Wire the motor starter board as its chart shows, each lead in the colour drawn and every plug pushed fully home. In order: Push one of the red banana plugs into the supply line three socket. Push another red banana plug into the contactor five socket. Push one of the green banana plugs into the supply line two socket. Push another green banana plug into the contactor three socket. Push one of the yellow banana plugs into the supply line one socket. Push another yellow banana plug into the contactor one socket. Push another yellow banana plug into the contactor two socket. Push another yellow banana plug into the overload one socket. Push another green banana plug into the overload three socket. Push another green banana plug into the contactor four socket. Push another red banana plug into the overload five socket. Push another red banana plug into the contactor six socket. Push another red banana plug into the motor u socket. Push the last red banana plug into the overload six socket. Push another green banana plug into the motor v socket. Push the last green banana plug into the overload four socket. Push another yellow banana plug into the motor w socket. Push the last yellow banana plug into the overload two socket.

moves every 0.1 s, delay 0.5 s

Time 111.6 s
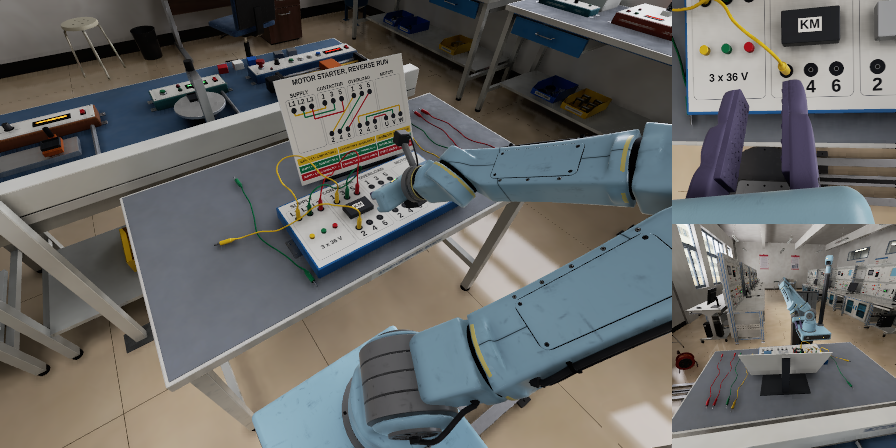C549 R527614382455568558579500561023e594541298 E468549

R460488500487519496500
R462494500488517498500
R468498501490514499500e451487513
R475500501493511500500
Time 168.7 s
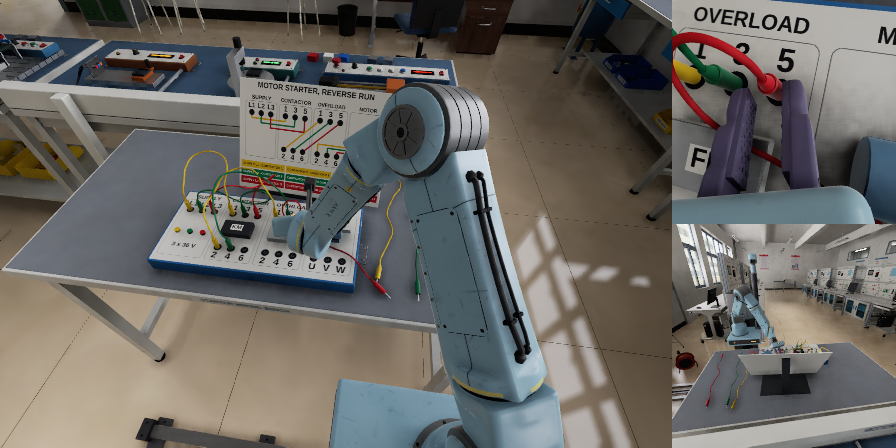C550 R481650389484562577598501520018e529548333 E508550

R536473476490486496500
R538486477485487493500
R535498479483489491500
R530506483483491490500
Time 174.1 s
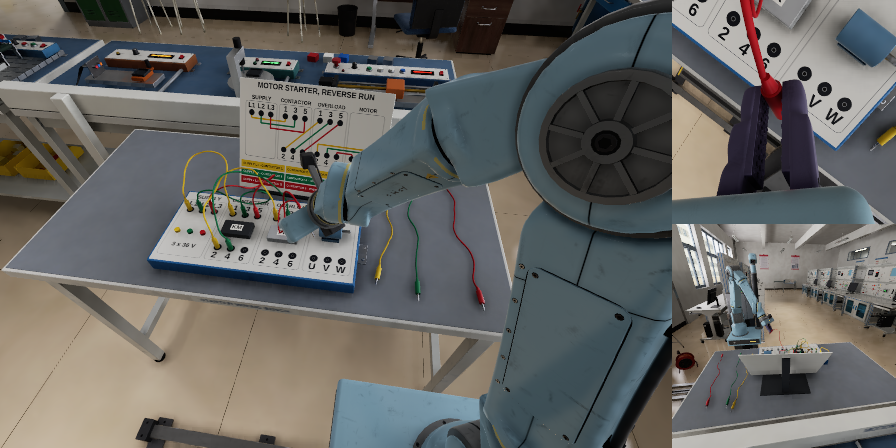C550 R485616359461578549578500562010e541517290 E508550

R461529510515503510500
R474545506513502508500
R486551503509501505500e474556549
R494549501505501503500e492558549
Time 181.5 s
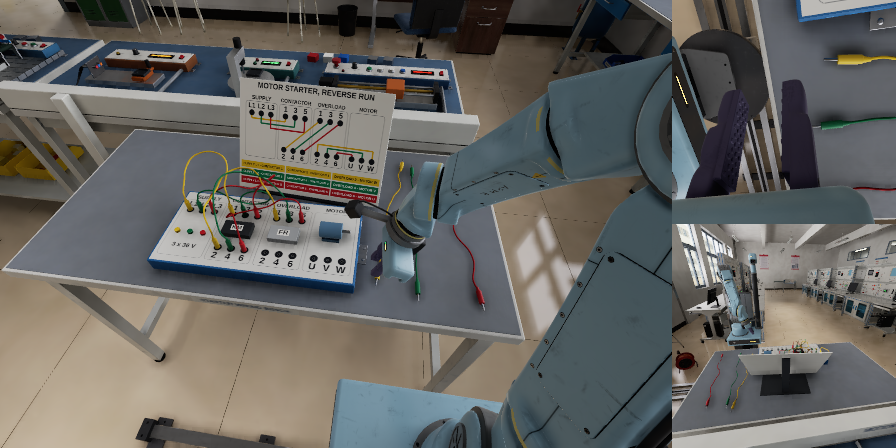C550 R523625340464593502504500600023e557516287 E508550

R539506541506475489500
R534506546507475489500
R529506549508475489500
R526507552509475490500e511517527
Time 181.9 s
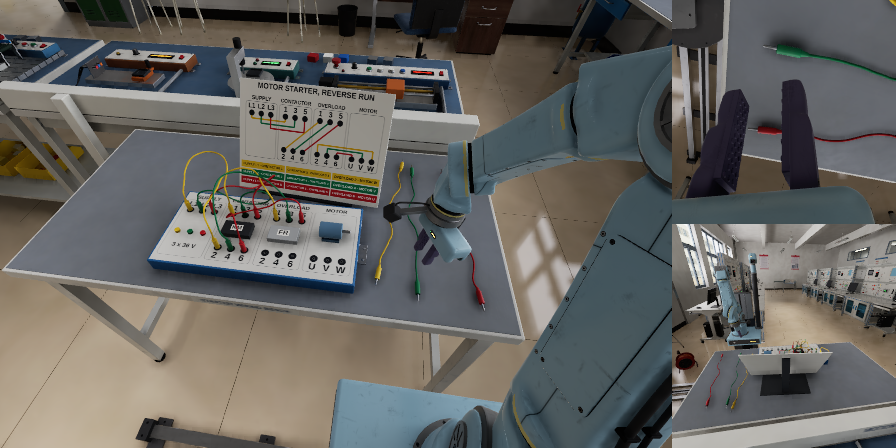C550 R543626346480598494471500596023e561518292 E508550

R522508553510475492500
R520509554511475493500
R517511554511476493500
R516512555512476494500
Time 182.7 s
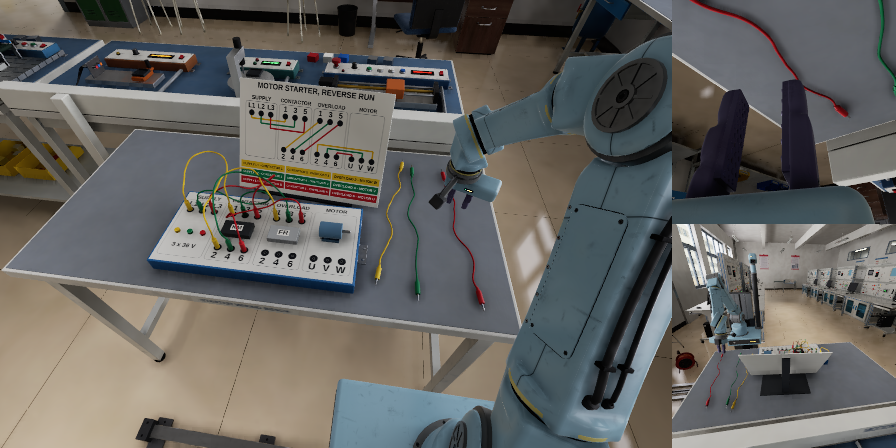C550 R569631385507599513414500551023e571530314 E508550

R510528550506490500500e517546530
R508530543504494500500e512546528
R506529532503497500500e506539522
R503525521e501529516
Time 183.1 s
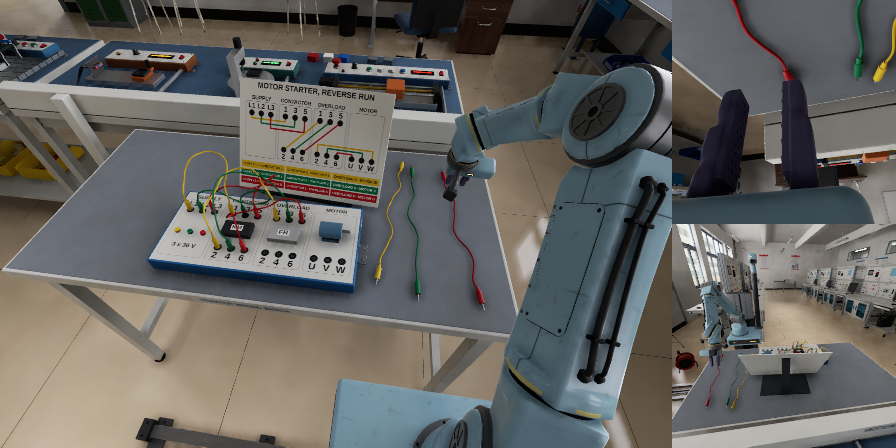C550 R576638411506594532401500516023e578542326 E508550

R502516511e500518510
R501507504
R500501501
hold
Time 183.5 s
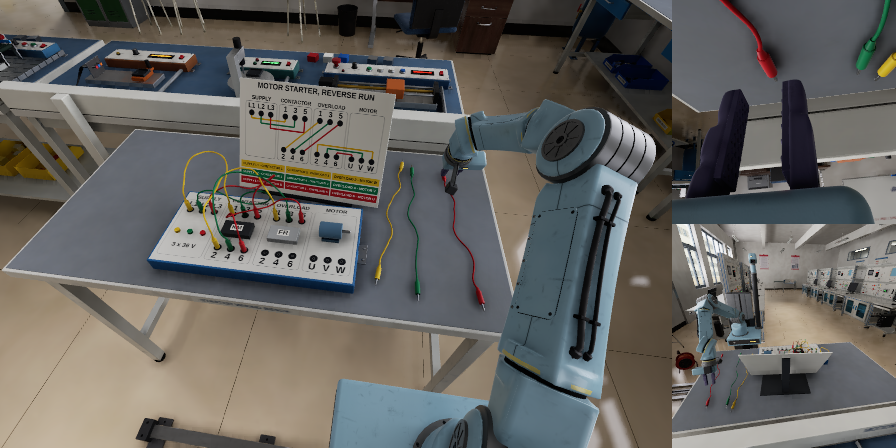C550 R580650431501592539400500503023e584561339 E508550

hold
R502503506504500499500
R505507515510500499500
R506512518512500500500
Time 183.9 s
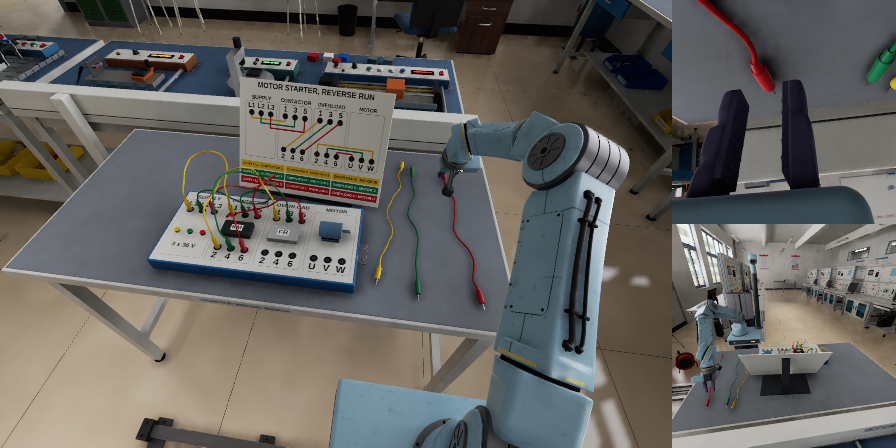C550 R581656435501592540400500502023e585570343 E508550

R507515516512500500500
R505515511509500500500
R502513505
R501507502
hold
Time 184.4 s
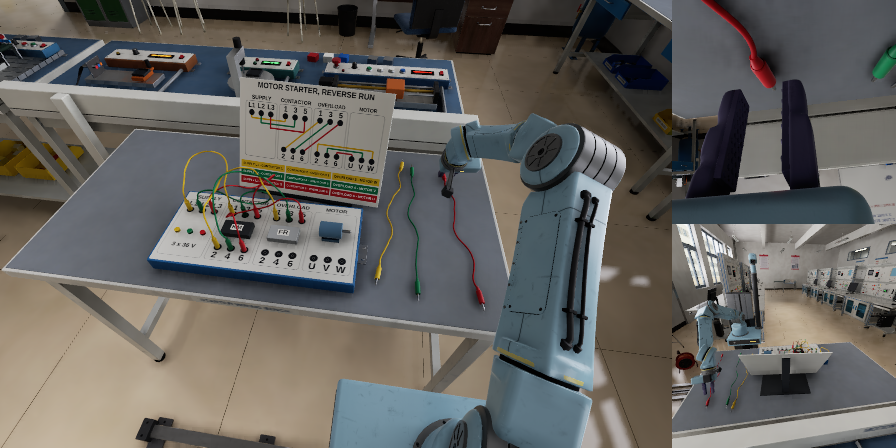C550 R581657437501590544400500502023e585571344 E508550

hold
R501500500500500500476
hold
hold
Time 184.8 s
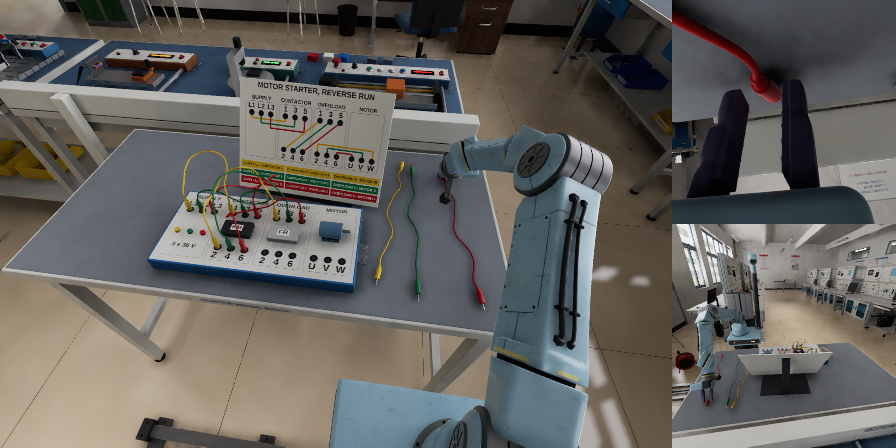C550 R583663443501582557400500502023e585576346 E508550

hold
hold
hold
hold
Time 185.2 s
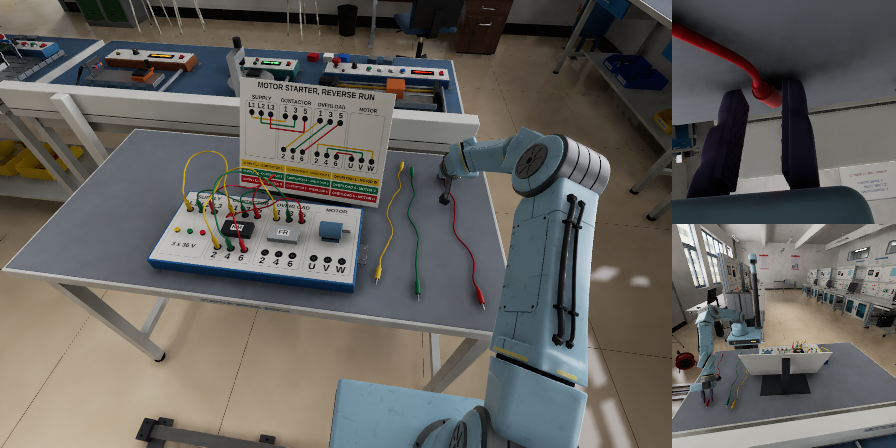C550 R584664443501582557400500502022e585576346 E508550

hold
R499486496
R498471489499499500500
R496461476497495499500
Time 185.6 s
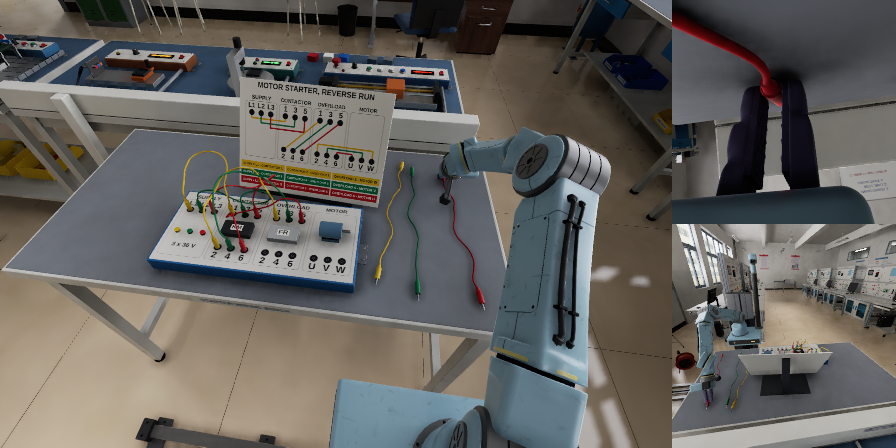C550 R584664443501582557400500502010e585576346 E508550

R494461464494490499500
R493466455491485499500
R492471450488479499500
R492479452486475498500
R492484454485474496500
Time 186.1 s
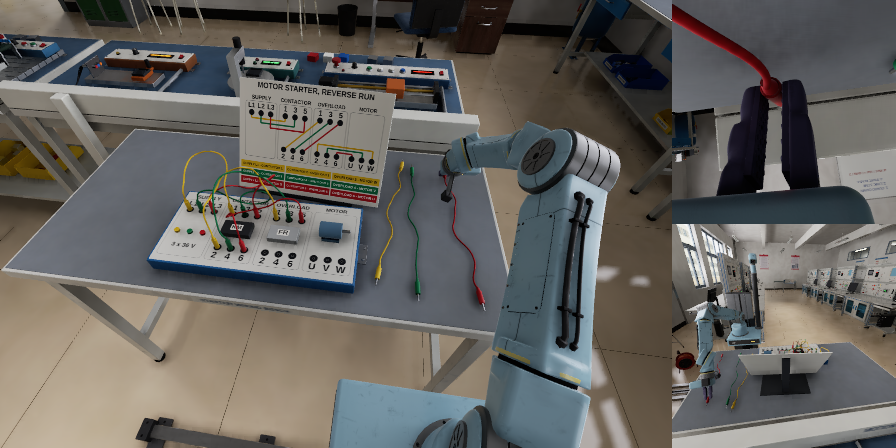C550 R583658441501582557400500502010e585571344 E508550

R492487454484473494500e512489483
R492489455485472492500e506489486
R492491456486472491500
R490492456487473490500
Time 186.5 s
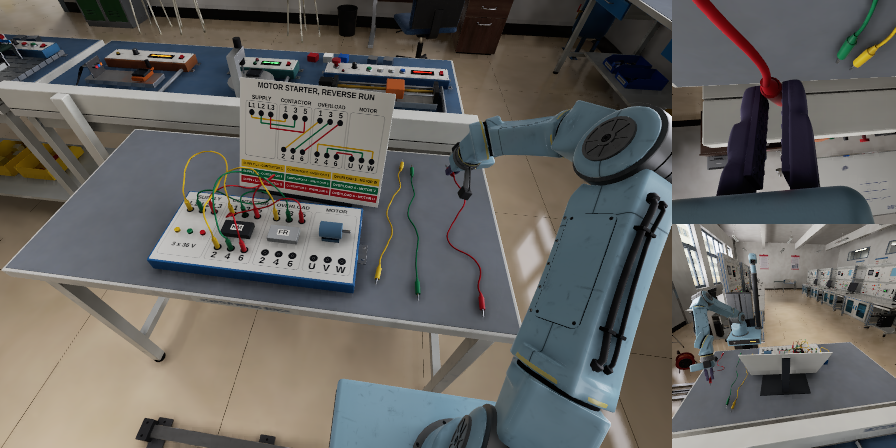C550 R581643423492589545402501481010e594556330 E508550

R488493457488473489500
R485494457489472487500
R482495458491472486500
R479497461492473486500
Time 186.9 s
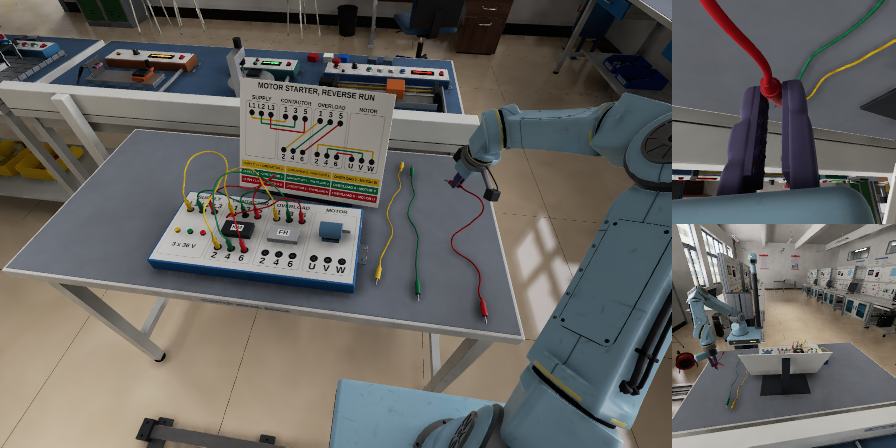C550 R577637404487597521417501445010e599551322 E508550

R474498464494473485500
R470498468496473484500e468483495
R466498472497473484500
R464499477498473484500
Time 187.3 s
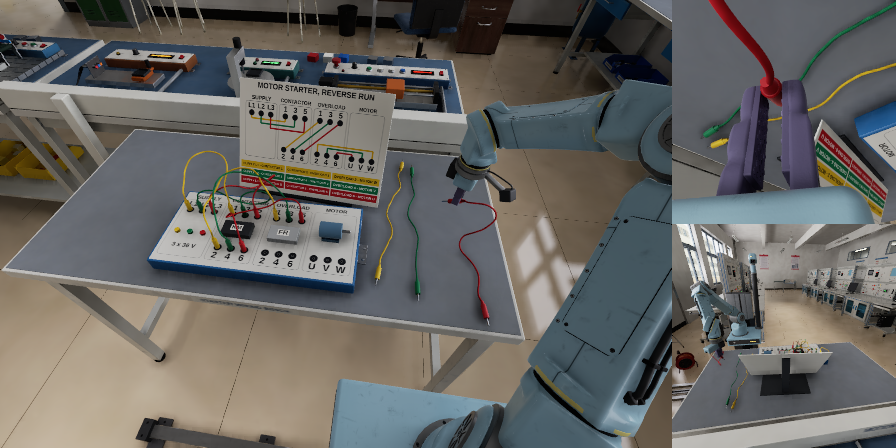C550 R572634385500600501446501416010e593542317 E508550

R461499482500473484500
R460500487503474485500
R459501491504473485500
R458501493505473485500
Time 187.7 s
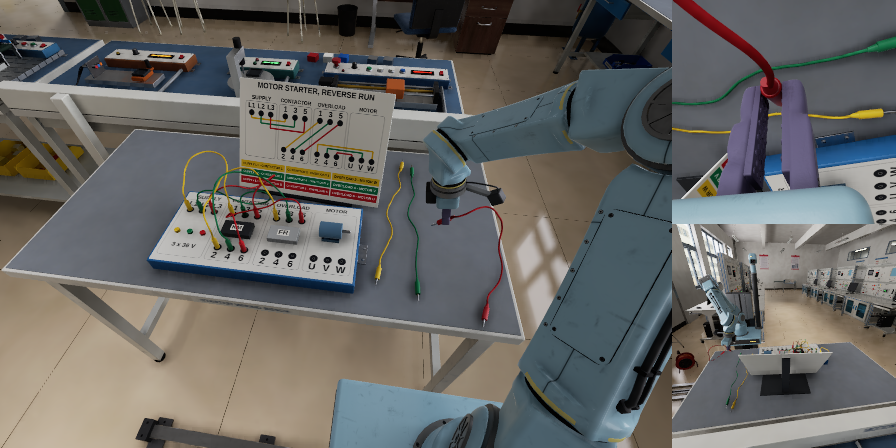C550 R563633371520598496479501402010e580533314 E508550

R457501495507473486500e461504508
R457503497509474487500e462506508
R455504499510474488500e460508508
R453505500510474489500e458511508
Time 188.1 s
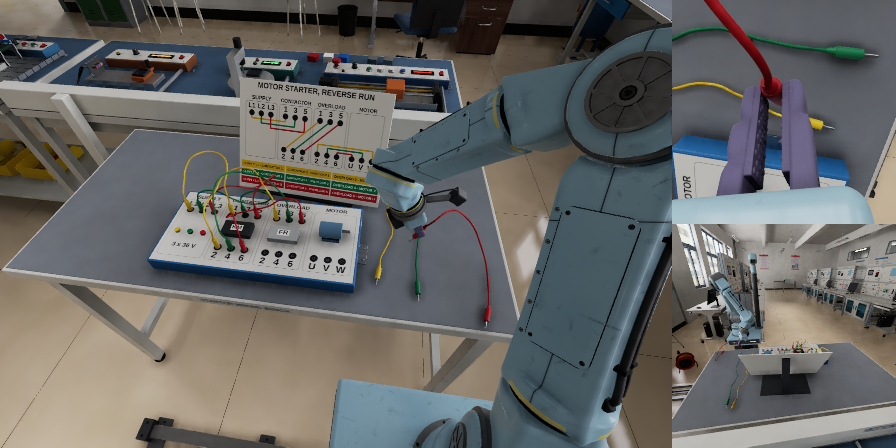C550 R545632361544589511524500403010e564529314 E508550

R449507501510477491500e456515509
R446511502510480493500e454519509
R449514503507485495500e457522510
R455516503505490497500e463523510
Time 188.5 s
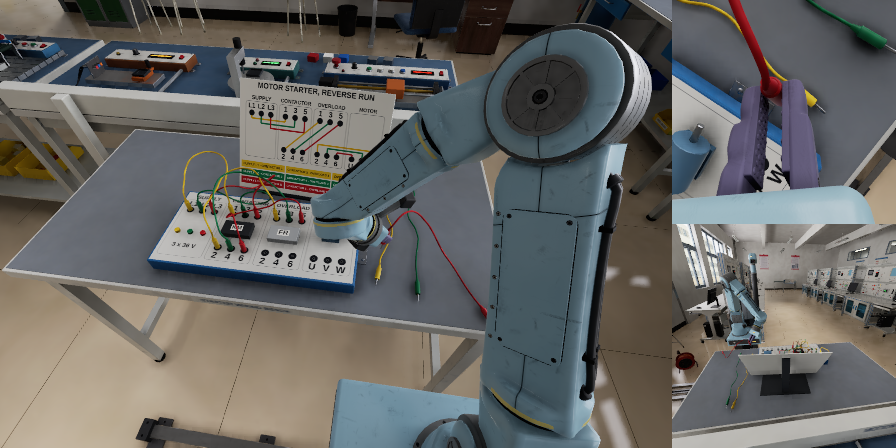C550 R527633359552576539560500420010e546531317 E508550

R468515503
R478514502
R489508501500499500500
hold
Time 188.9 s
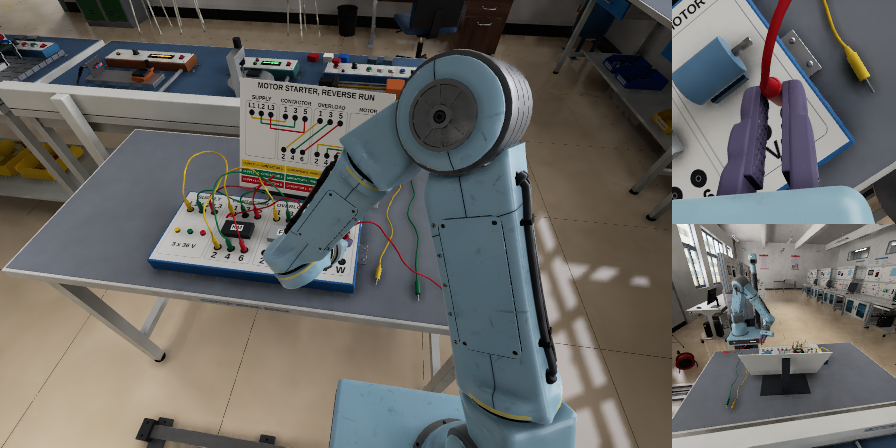C550 R505636360544561566583500445010e528537321 E508550

hold
hold
hold
R500500500
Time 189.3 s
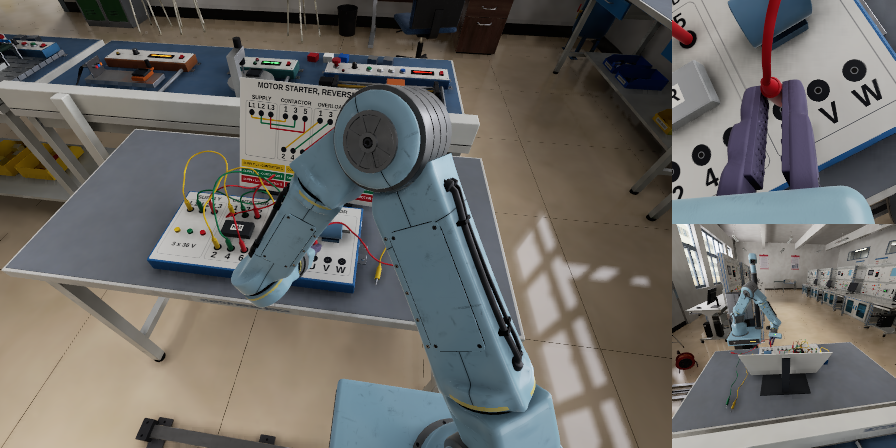C550 R490643361539557572588500452010e515545325 E508550

hold
R500501500
R500503500500500499500
R500505500
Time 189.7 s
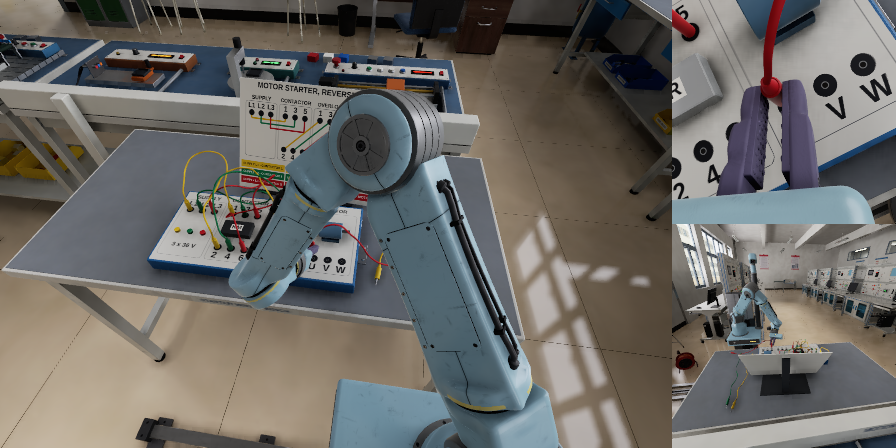C550 R489643361539557573588500453010e514546325 E508550

R500505500
R501505500
R501505500
R500506500
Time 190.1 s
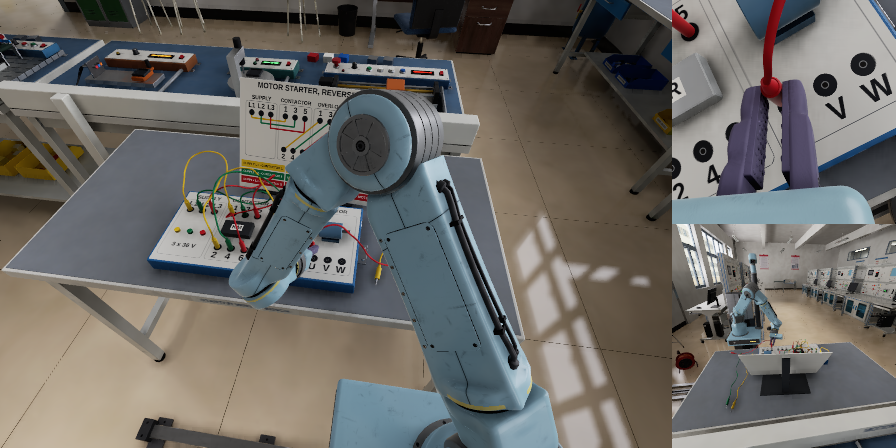C550 R489644361539557572588500453010e514546325 E508550

R500508500
R500510500501500500500
R500511500
R500511500
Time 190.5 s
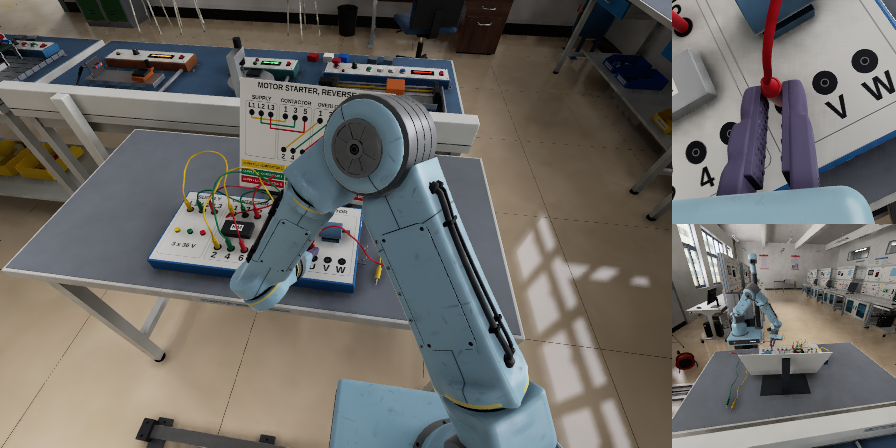C550 R489646361539557572588499453010e513548326 E508550

R500510500
R500509500
R500503500
R500501500
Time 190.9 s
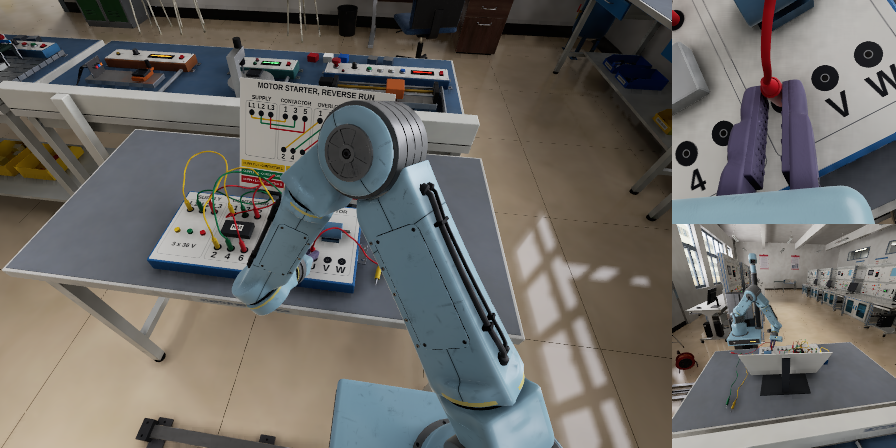C550 R489649361539556573588500453010e511550327 E508550

R500502500498500500500
R500503500
hold
hold
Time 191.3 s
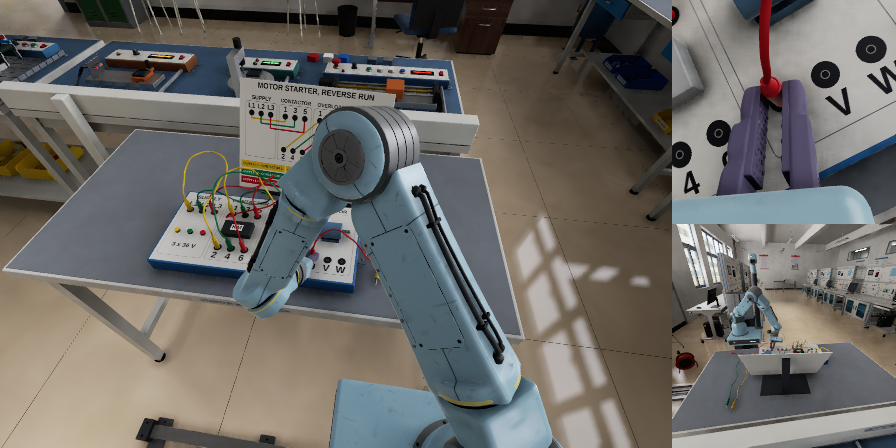C550 R489651361539555574588500453010e509552328 E508550

R500503500499500500510
R500503500499500500508
hold
hold
hold
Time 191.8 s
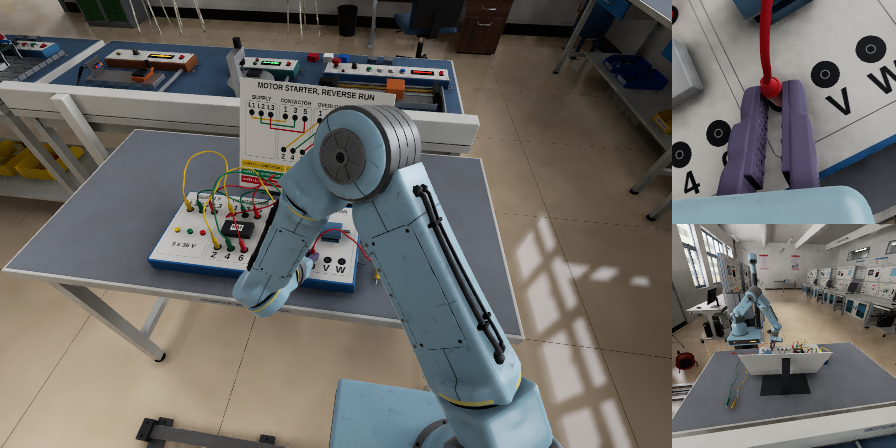C550 R489651361540555573588500453010e510552328 E508550

R500499499
R499496496
R497487489
R496476484499501501500e507482487
R499461483497508503500e517472482
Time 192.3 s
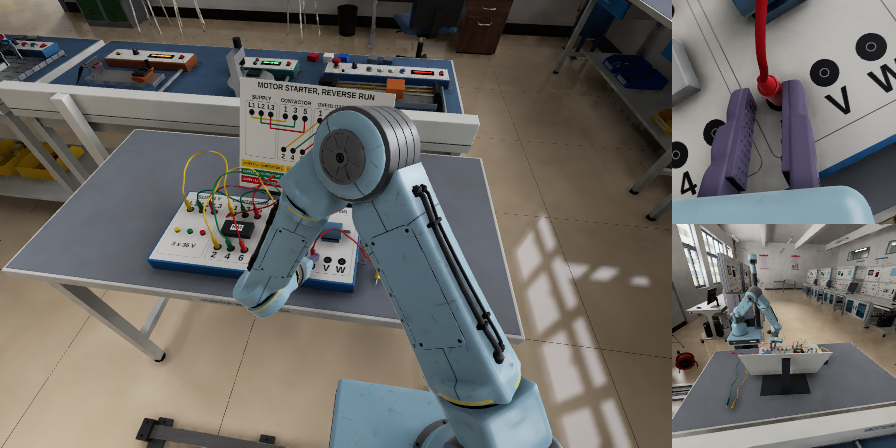C550 R489651361540556573588499453018e510552328 E508550

R504452485494516504500e524467479
R506455489492523506500e525473483
R508463494491528508505e524482490
R510471499491530509500
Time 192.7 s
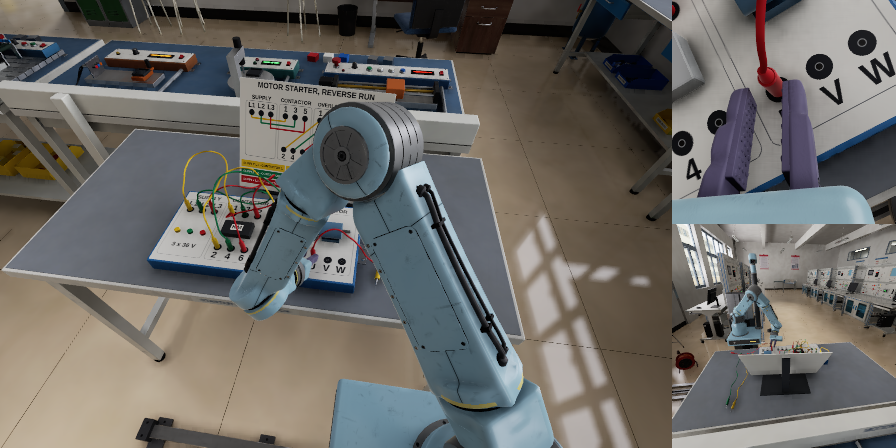C550 R488647357540556573588499453018e510550326 E508550

R511474500492530510500
R512477501494531510500
R514480503495531510500
R516484504496530511500
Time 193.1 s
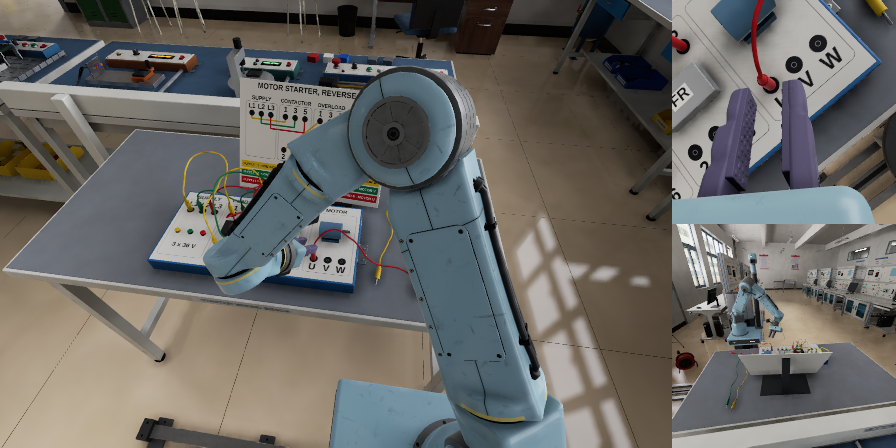C550 R490629352551566555573500432018e519538318 E508550

R518487505498531511500e526497504
R518491505499531510500
R518494507500531510500
R519497507502531509500
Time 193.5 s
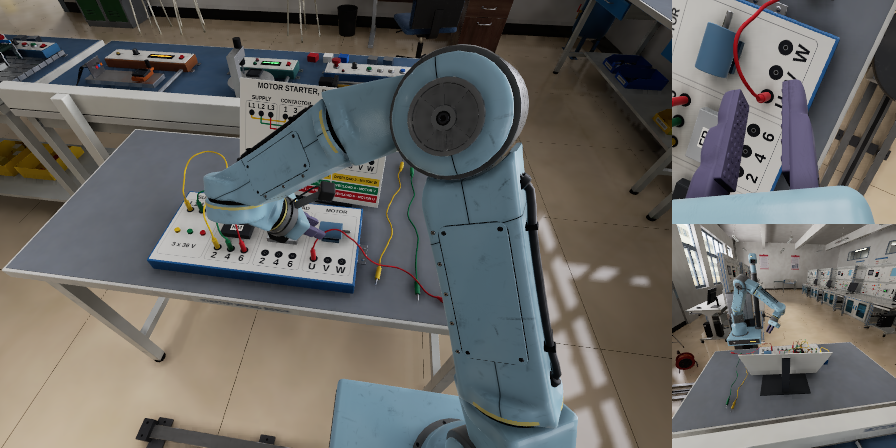C550 R495618352558578522535500407023e528533317 E508550

R518499506503531508500
R516501507503531507500
R516502507504531507500
R515503507505530506500e521498497
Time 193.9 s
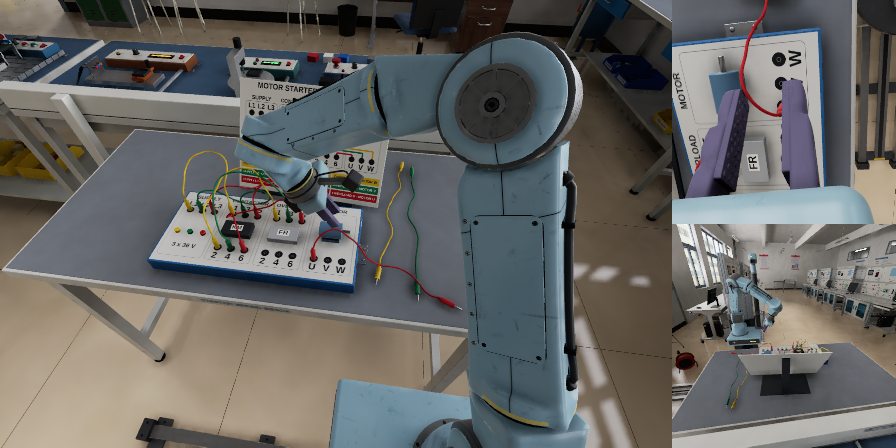C550 R502613354548587495489500401023e538532318 E508550

R515504506505531506500
R514505506505532505500
R514505506506531504500
R513505506507531503500
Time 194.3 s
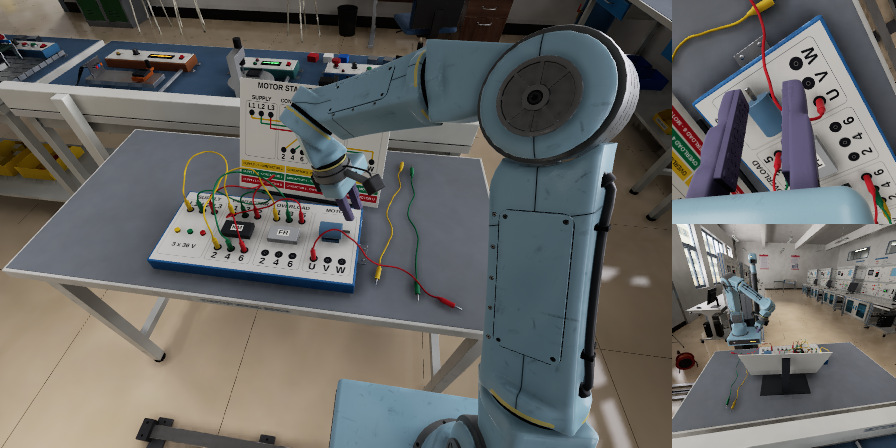C550 R510613357531593480445500416023e547531317 E508550

R513506506507532502500
R513506506506532501500
R513506506506532500500
R512507506507531500500
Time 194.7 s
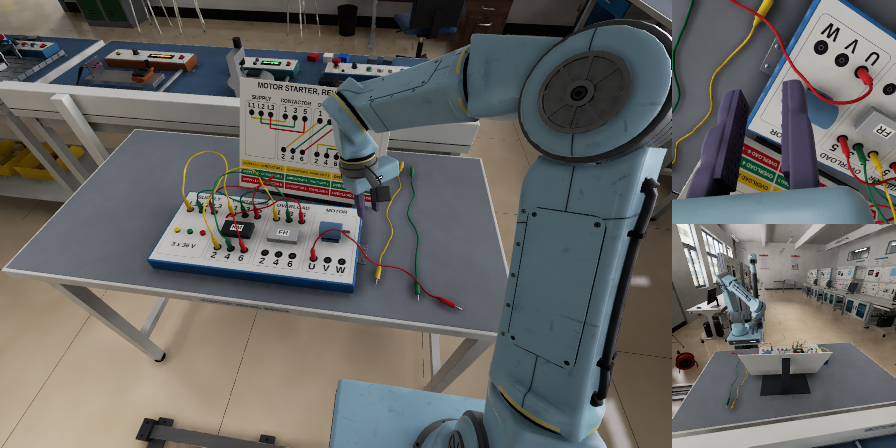C550 R516615360513596477413500450023e556529315 E508550

R512507505507531499500
R512507505506531498500e499496493
R512508505506532497500e498497495
R512509505506532497500
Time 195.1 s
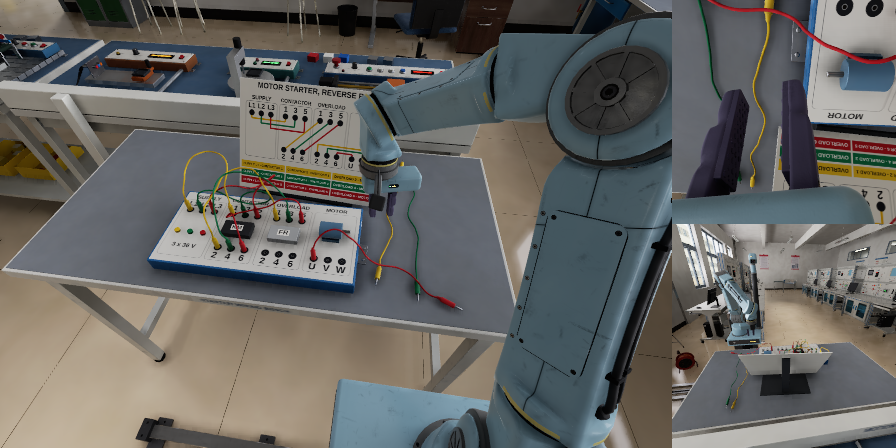C550 R522617362501599484400500496023e559527311 E508550

R511509504505531496534
R511509504504531495500
R511510504504532495500
R511511504504532495500
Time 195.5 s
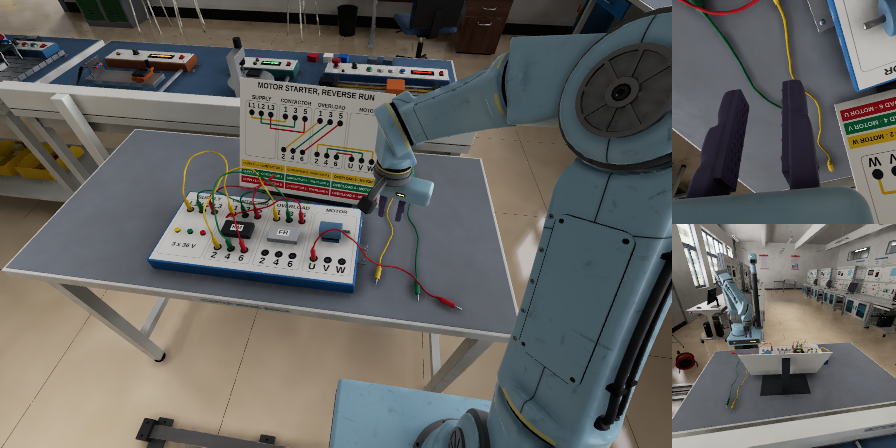C550 R527620365498600494409500542023e559524307 E508550

R512513504503532494500
R513515504502532494500
R513518503501531494500
R514523504501531494500
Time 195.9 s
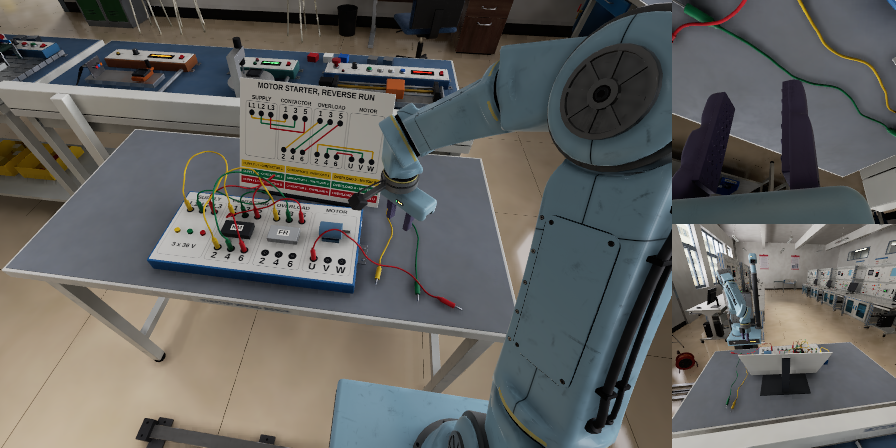C550 R532624366503600501439501579039e556523305 E508550

R514527504500526495500
R512528503500517497500
R508523502500508498500
R504512501
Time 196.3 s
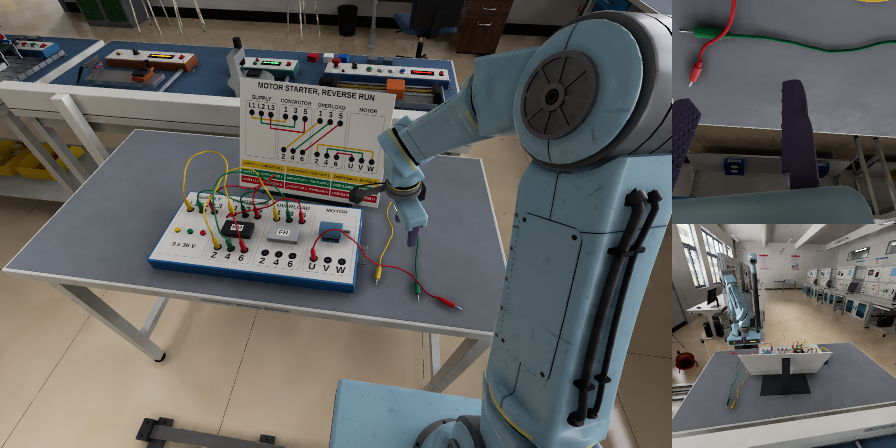C550 R538631368512599502483500598057e550525308 E508550

hold
hold
hold
R508502488499504498466e503498497
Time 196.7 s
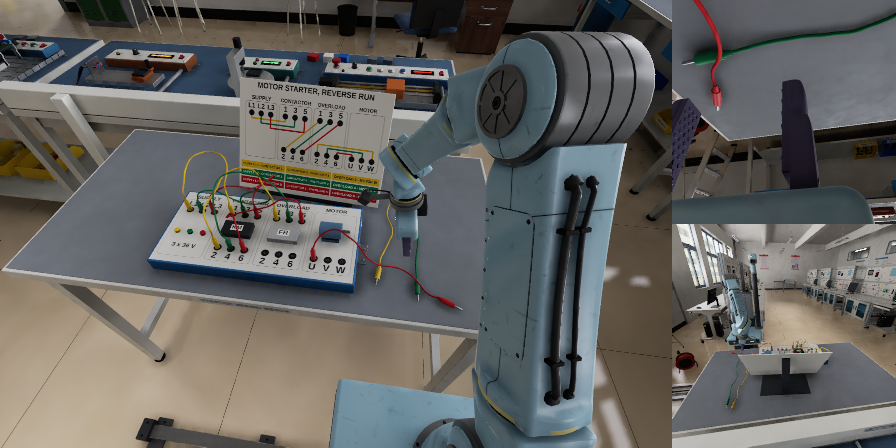C550 R543642369518598497515500599057e546530316 E508550

R518505476499509495500
R524509469498516492500
R525512465496521489500
R525516466495521488500
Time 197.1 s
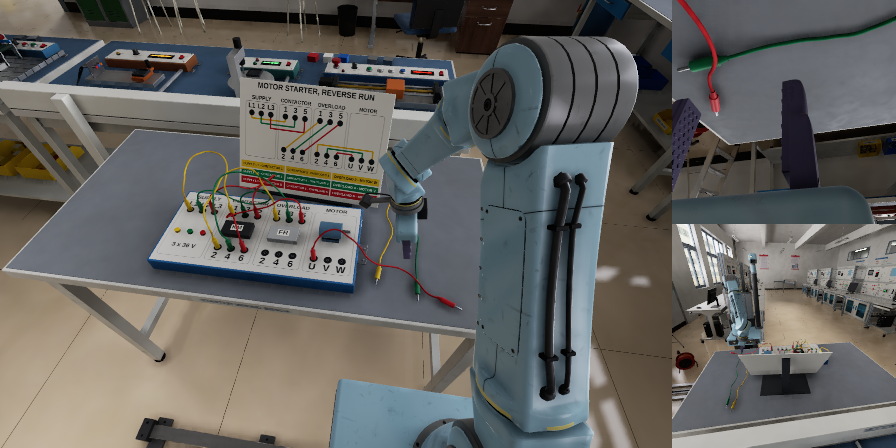C550 R544643370519598497516500599057e546532319 E508550

R522518470496518490500
R516518478497512494500
R510515486
R505509494
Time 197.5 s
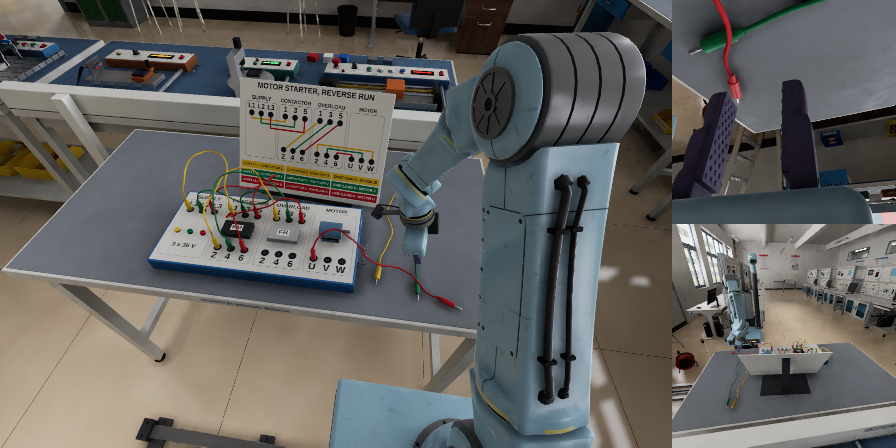C550 R551646359526596490533501594025e545531317 E508550

R501503498
R500500500
hold
R501501499499501499500
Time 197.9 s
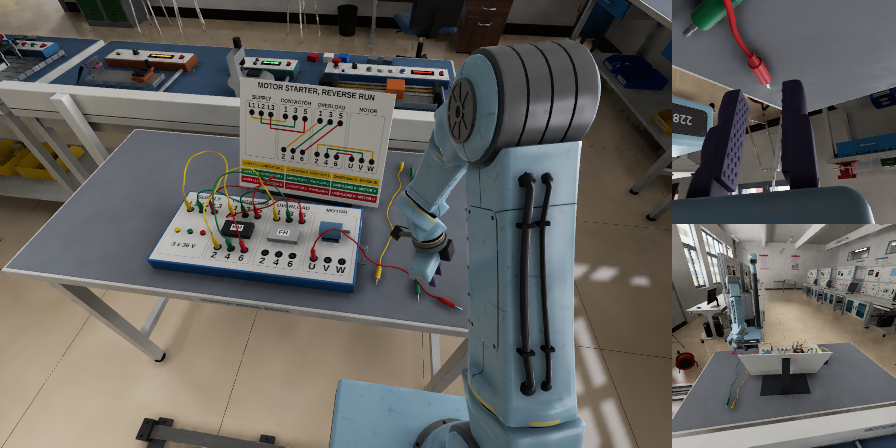C550 R560654348534591478553500585023e541534321 E508550

R505504493497501495500
R510509486494500491500
R511514485493500489500
R509517487494500490500
R506515491496500494500e490517515
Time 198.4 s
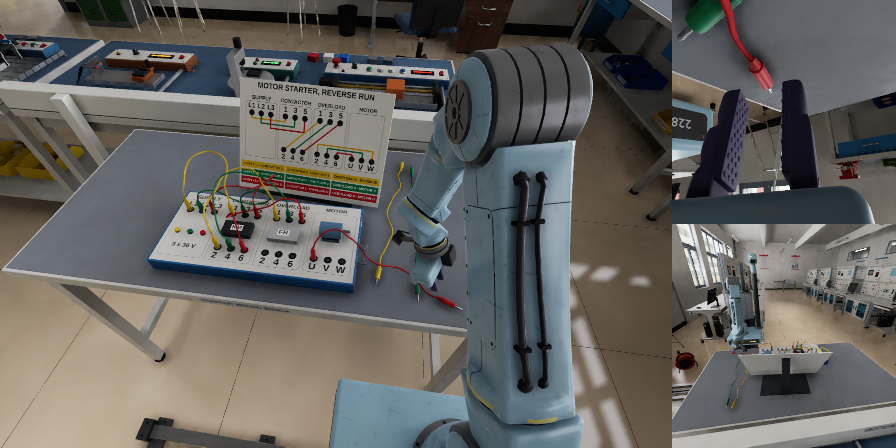C550 R561655347534591478553500585023e541535322 E508550

R503511495e498511510
R501506498e500505505
Re500502501
hold
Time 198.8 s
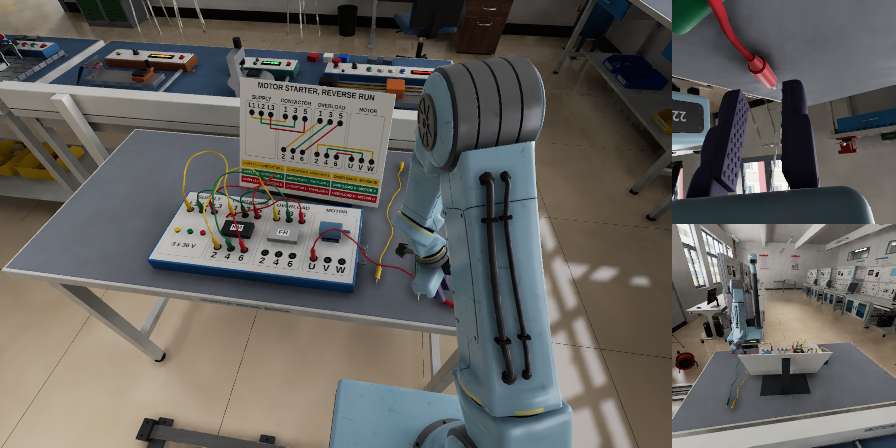C550 R565660341546584471554500584023e536540326 E508550

R500500500500500500476
hold
hold
hold
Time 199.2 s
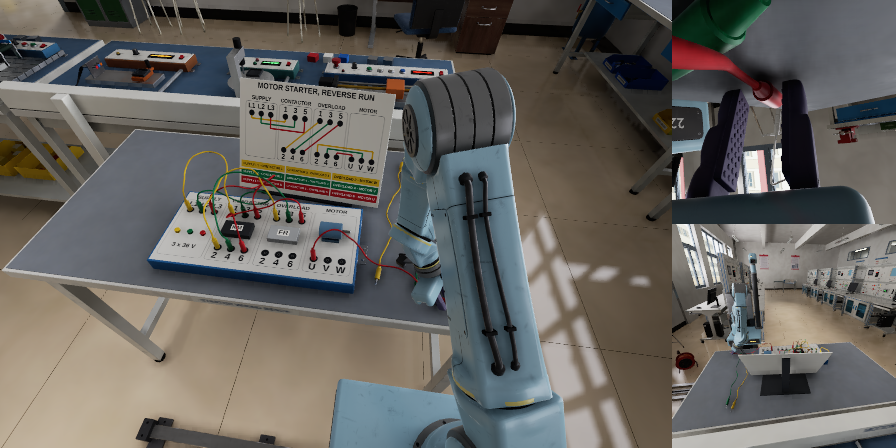C550 R566664339548582469554500584023e533545331 E508550

hold
hold
hold
hold
